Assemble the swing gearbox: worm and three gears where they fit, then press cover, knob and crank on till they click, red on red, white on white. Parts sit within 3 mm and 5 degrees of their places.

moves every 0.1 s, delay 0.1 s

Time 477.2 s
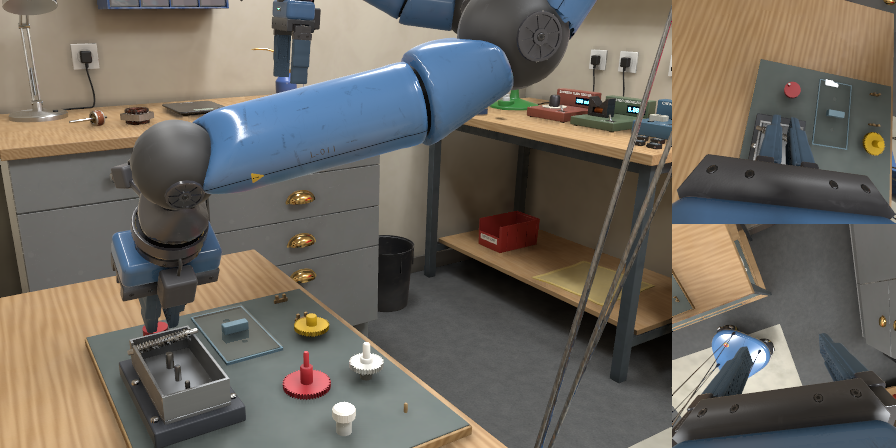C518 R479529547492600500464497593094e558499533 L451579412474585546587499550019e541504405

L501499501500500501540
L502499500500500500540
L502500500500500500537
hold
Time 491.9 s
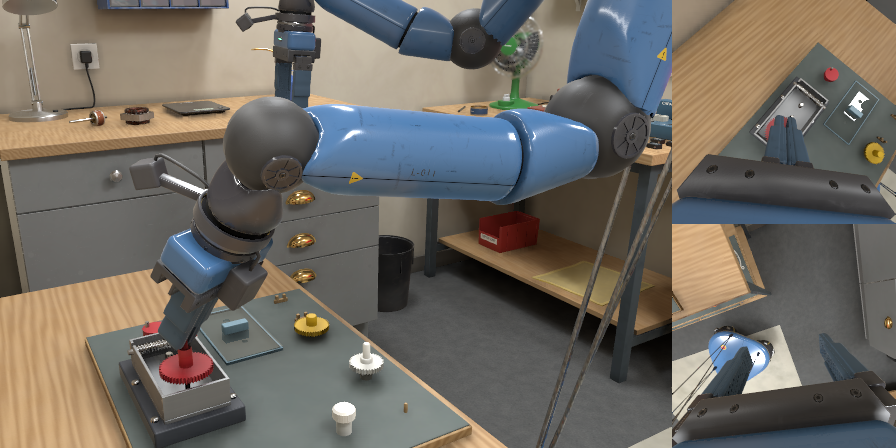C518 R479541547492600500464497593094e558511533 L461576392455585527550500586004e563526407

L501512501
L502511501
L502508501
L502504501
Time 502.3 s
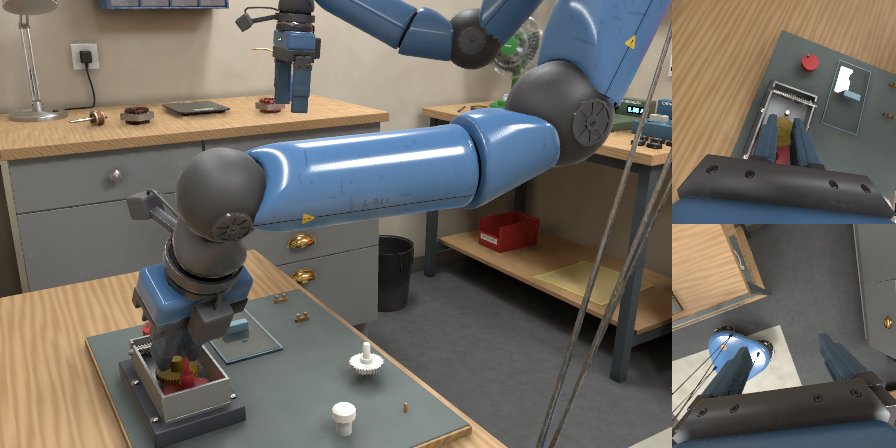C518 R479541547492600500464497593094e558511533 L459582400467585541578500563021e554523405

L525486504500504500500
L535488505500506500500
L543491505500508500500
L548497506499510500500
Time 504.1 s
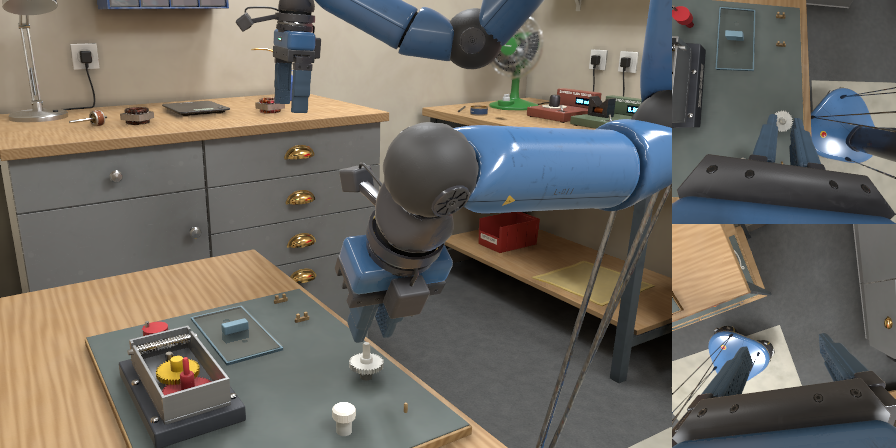C518 R479541547492600500464497593094e558511533 L508580406482586549594500534021e590530418

L499509506
L499512507
L499511507
L500510506
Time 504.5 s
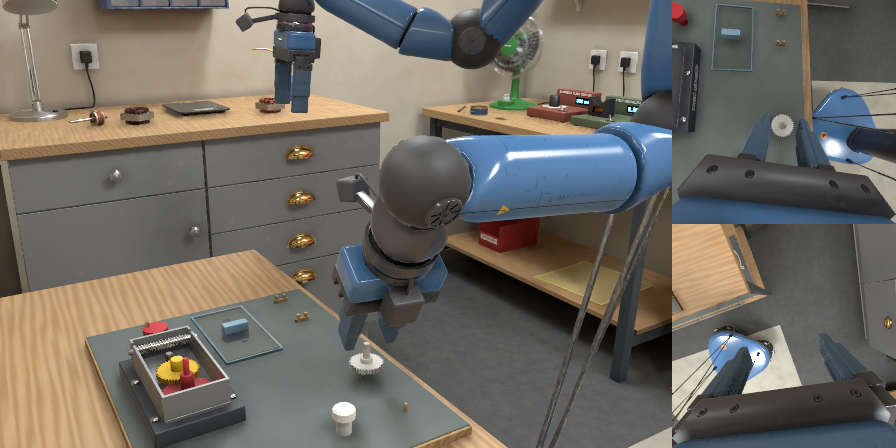C518 R479541547492600500464497593094e558511533 L508583408483586549594500534036e590530418

L500508505
L500506504
hold
hold
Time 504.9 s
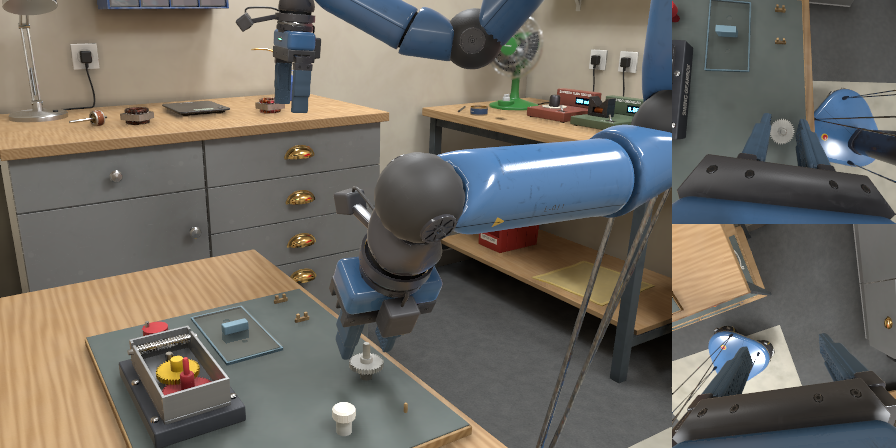C518 R479541547492600500464497593094e558511533 L507587410483586549594500534036e590530418

hold
L501500501
hold
hold
L501500501500499500464
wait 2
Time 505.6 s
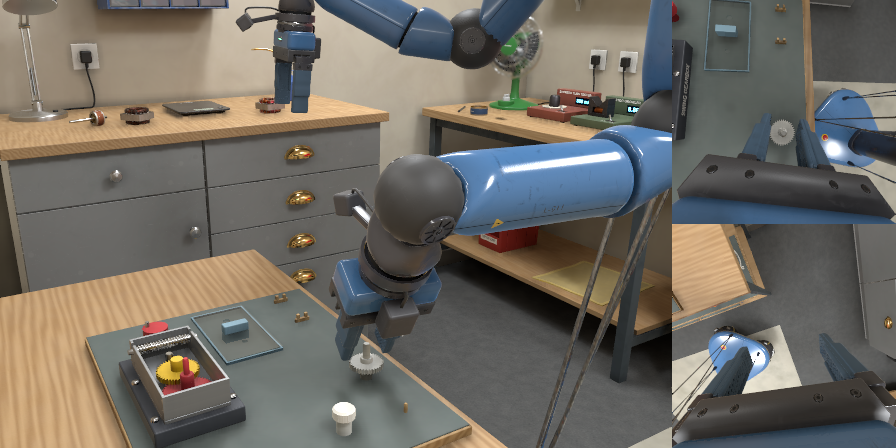C518 R479541547492600500464497593094e558511533 L507587410482586549594500534036e590530418

hold
hold
hold
hold
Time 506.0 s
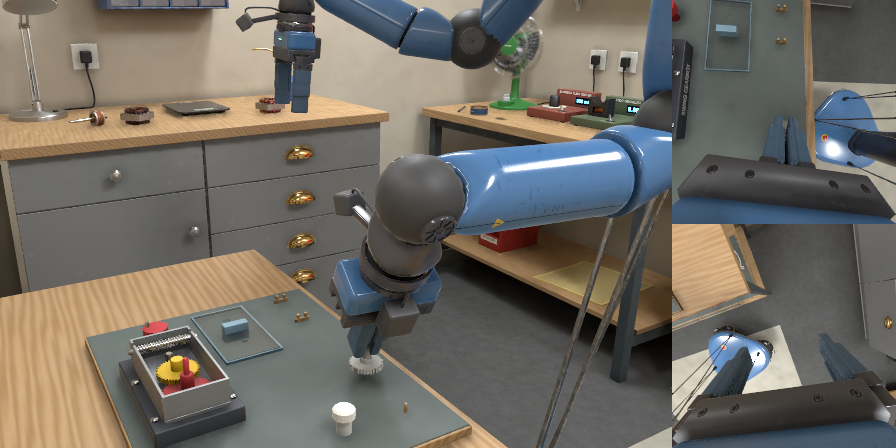C518 R479541547492600500464497593094e558511533 L507587410482586549594500535006e590530418

hold
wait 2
L501495500
L499489500499499500500
L493483501500497500500
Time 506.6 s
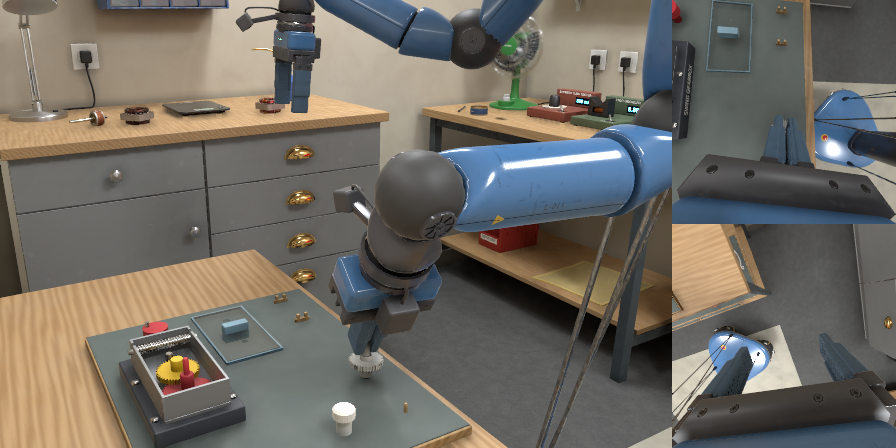C518 R479541547492600500464497593094e558511533 L507585410482586548594500535006e590530418

L486479500500495500500
L477479499500493500500
L469481499500491500500
L461485498500489501500
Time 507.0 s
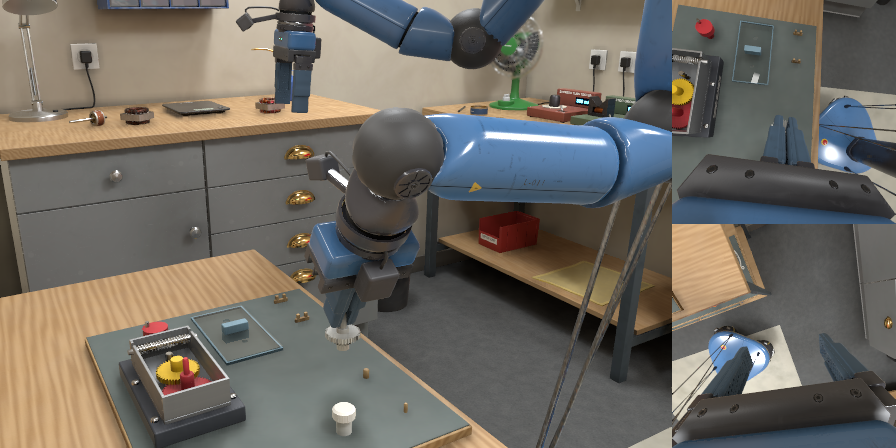C518 R479541547492600500464497593094e558511533 L498576410478586546590500543006e587530416

L455490497500487501500
L453494497500486500500
L452496497500486500500
L452498497500487501500
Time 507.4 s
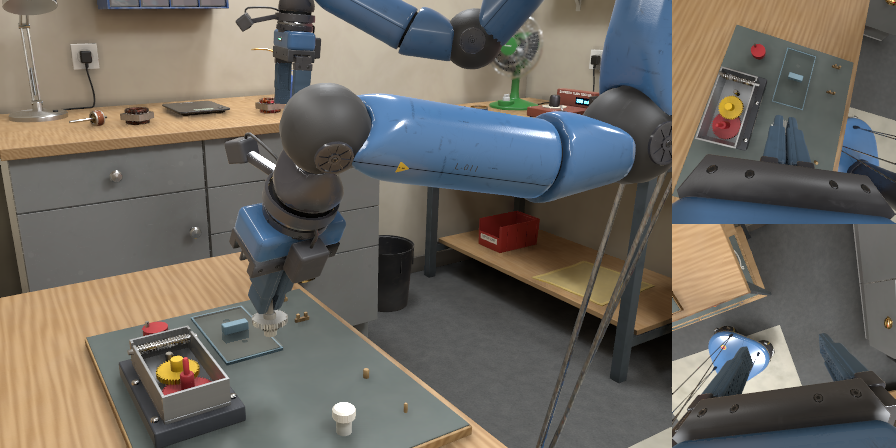C518 R479541547492600500464497593094e558511533 L478572408470586541580499560006e574529412

L454501497499488501500
L461503497499489501500
L470503498500491501500
L479503499500494500500
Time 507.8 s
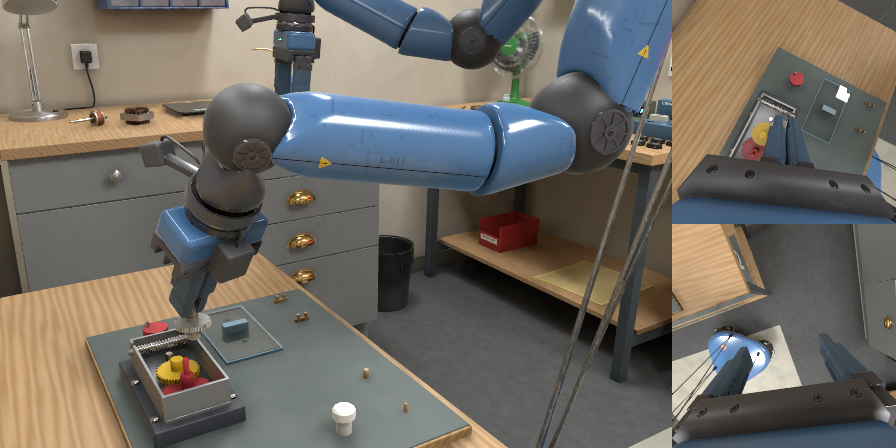C518 R479541547492600500464497593094e558511533 L458573407462586535568500573006e560525409

L488503499499496500500
L495502500
hold
hold
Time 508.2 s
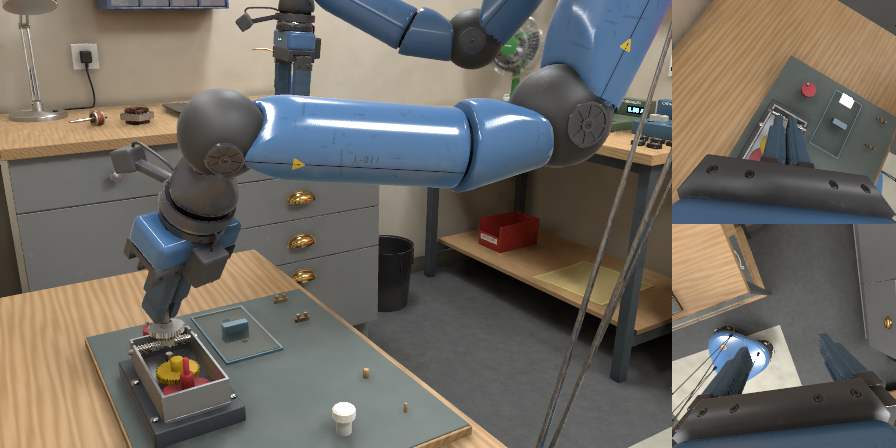C518 R479541547492600500464497593094e558511533 L453574406461586533564500577006e555523408

hold
hold
L502506500
L502511501501500500500
L502512501
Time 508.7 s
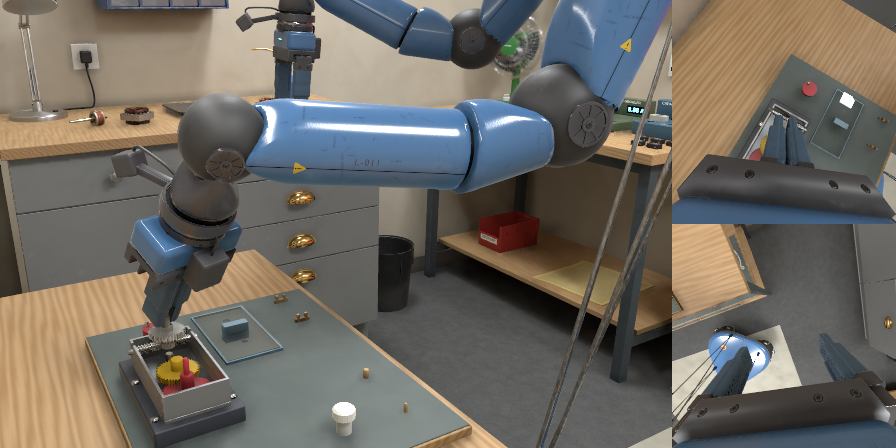C518 R479541547492600500464497593094e558511533 L453577406461586533564500577006e555523408

L501512500
L502511501
L502509501
hold
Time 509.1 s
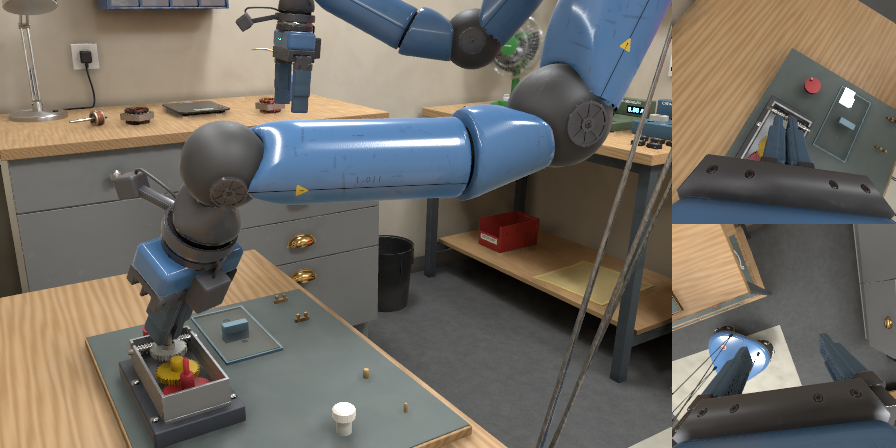C518 R479541547492600500464497593094e558511533 L453581406461586534564500577006e554523408

hold
L502501501500500500516
hold
hold
hold
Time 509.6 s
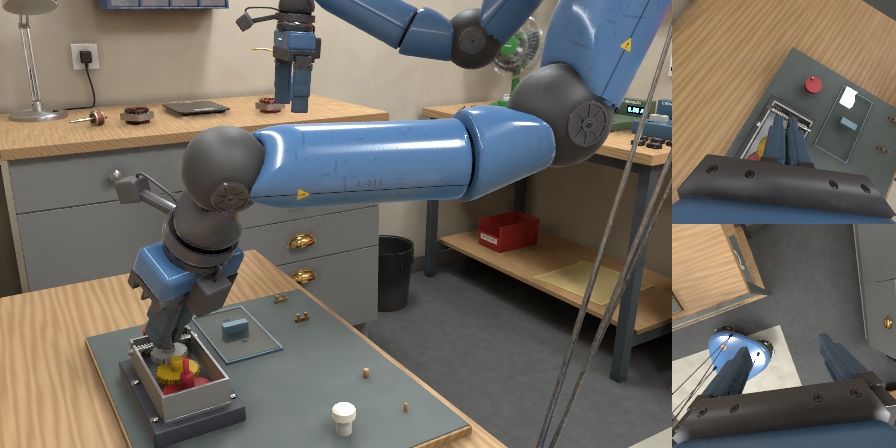C518 R479541547492600500464497593094e558511533 L453582406461586534564500577013e554523408

hold
hold
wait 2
L501493501
L502486502
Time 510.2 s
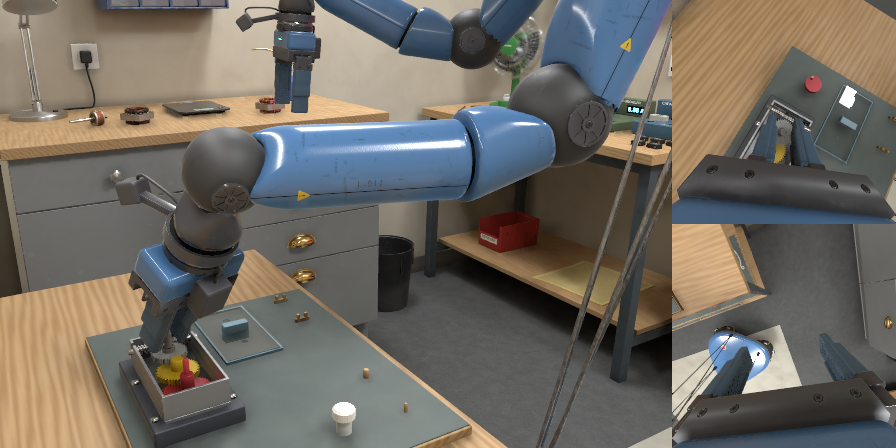C518 R479541547492600500464497593094e558511533 L453581406461586534564499577022e554523408

L505482506500502501500
L509481511500505501500
L514485517500508501500
L519492523501510501500
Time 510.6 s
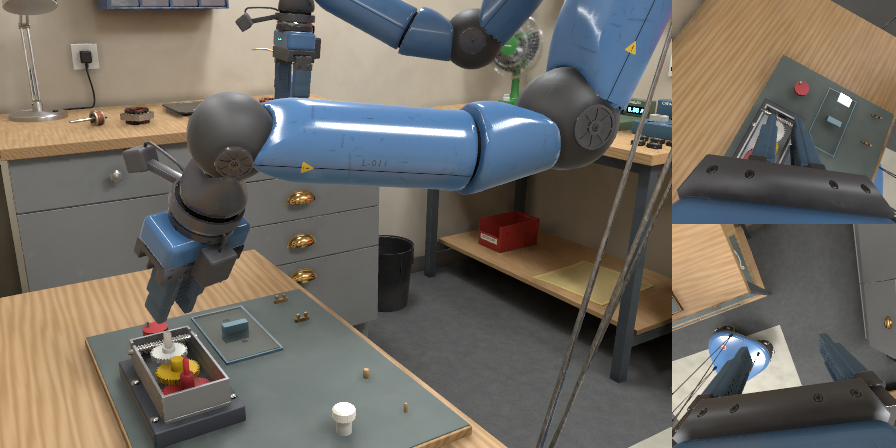C518 R479541547492600500464497593094e558511533 L456574409461585535568500573022e556524409

L523501529502512501500
L525510532502514501500
L523514529501513501500
L519514523501511501500
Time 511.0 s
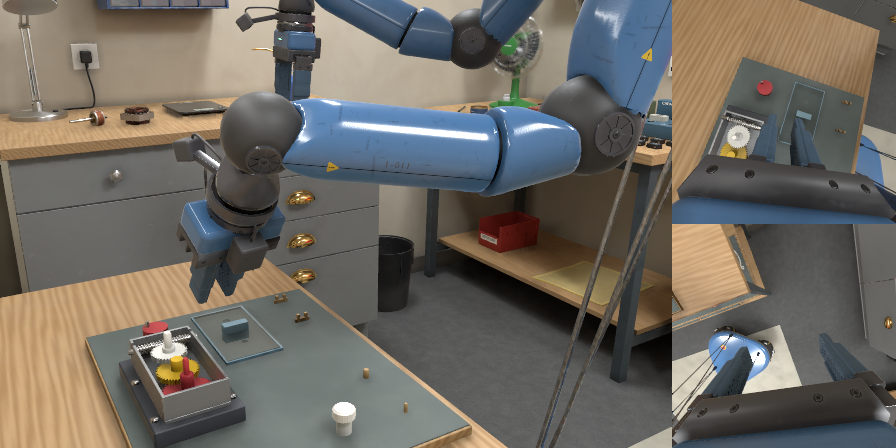C518 R479541547492600500464497593094e558511533 L465575422468584544581500559022e563526412

L514511517501508501500
L510507511501505500500
L506504506501503500500
hold
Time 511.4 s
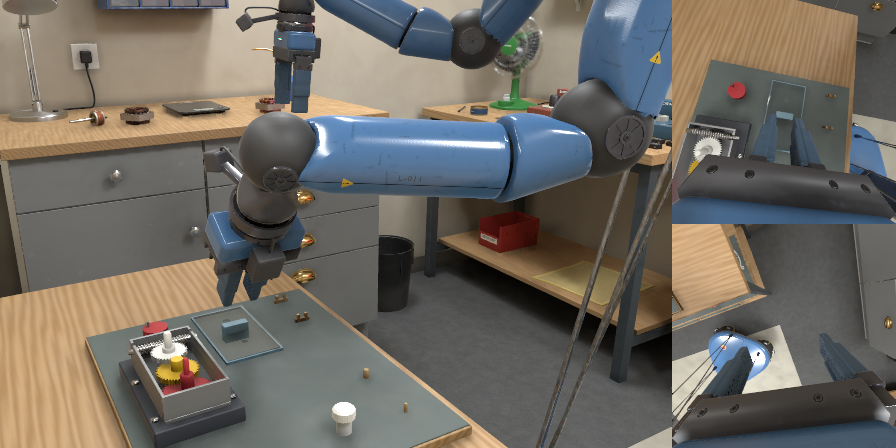C518 R479541547492600500464497593094e558511533 L470579428472583548587500550022e567527413

hold
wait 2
L500502503500500500530
L499505505
L498509506
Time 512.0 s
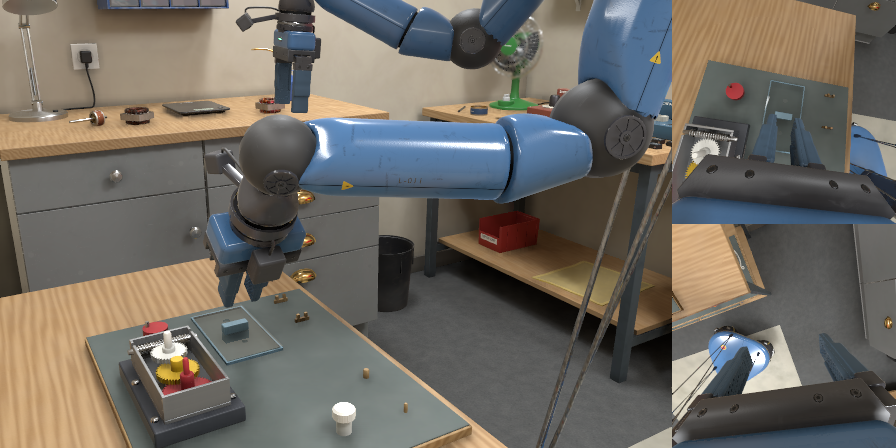C518 R479541547492600500464497593094e558511533 L470580429472583549587500549022e567527413

L497512507
L497515509
L496516511
L496515510
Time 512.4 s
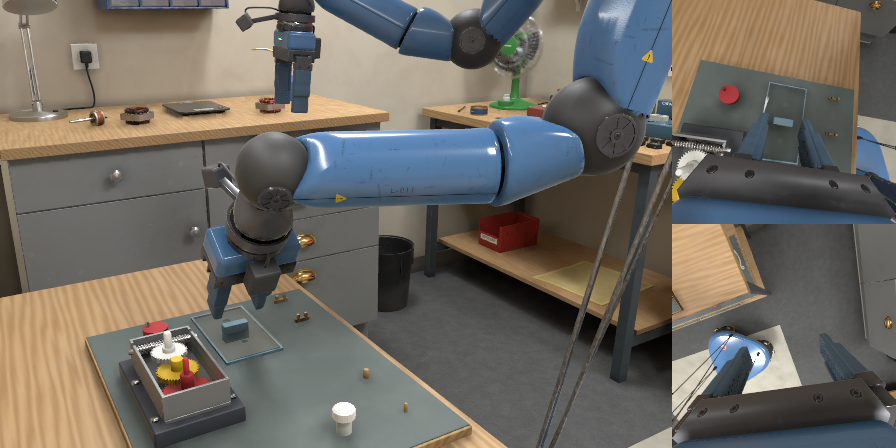C518 R479541547492600500464497593094e558511533 L468586432473583549587500549052e564527414

L497512508
L499509506
L499505504
L500502502
